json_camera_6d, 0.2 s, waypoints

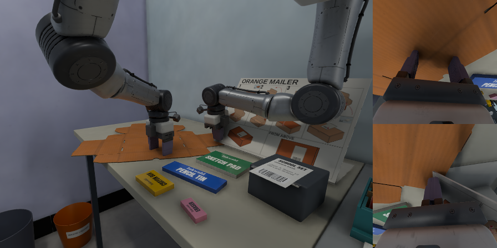R 128 50 774, 13 92 37, 69 -35 64, 0. L -93 88 685, 0 97 25, 71 17 -68, 67. Base. Camera 260, 1 -97 -23
{"right": {"position": [0.128, 0.050, 0.774], "rotation": [-0.715, -0.172, 0.678, 0.688, -0.349, 0.636], "gripper": 0.000}, "left": {"position": [-0.093, 0.088, 0.685], "rotation": [0.700, -0.182, 0.691, 0.714, 0.174, -0.678], "gripper": 0.067}, "base": [0.000, 0.000, 0.000]}

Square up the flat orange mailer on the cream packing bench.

{"right": {"position": [0.134, 0.054, 0.774], "rotation": [-0.721, -0.165, 0.673, 0.679, -0.362, 0.639], "gripper": 0.000}, "left": {"position": [-0.109, 0.109, 0.674], "rotation": [0.697, -0.156, 0.700, 0.717, 0.162, -0.678], "gripper": 0.067}, "base": [0.000, 0.000, 0.000]}
